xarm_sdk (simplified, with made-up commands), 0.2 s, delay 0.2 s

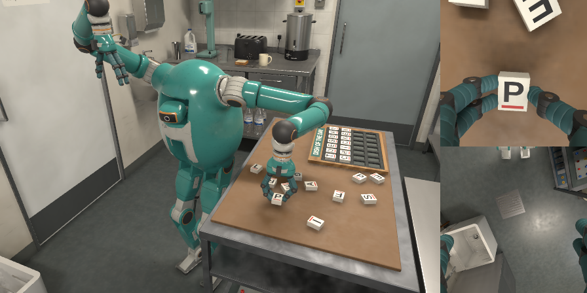R 370 -40 387, 0 0 -100, 0 100 0, 126, tips 0 -75 146, 12 74 147, -12 74 147. L 214 565 45, 2 -1 -100, -29 96 -1, 27, tips 0 22 145, 12 -22 146, -12 -22 146. Base. Camera 979 947 679, -68 -56 -47, -62 78 -2
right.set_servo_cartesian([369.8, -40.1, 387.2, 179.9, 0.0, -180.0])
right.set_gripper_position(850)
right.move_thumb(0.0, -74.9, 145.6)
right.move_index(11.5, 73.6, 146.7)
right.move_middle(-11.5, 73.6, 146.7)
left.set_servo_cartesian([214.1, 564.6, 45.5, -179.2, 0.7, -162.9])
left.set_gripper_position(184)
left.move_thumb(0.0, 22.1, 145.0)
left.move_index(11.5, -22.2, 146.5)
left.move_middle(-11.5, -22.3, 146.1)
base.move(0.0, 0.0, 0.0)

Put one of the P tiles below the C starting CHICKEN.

right.set_servo_cartesian([369.6, -40.1, 387.2, 179.9, 0.0, -180.0])
left.set_servo_cartesian([159.3, 582.2, 75.3, -179.2, 0.3, -150.9])
left.set_gripper_position(81)
left.move_thumb(0.0, 14.1, 143.0)
left.move_index(11.5, -15.3, 144.5)
left.move_middle(-11.5, -16.3, 145.1)
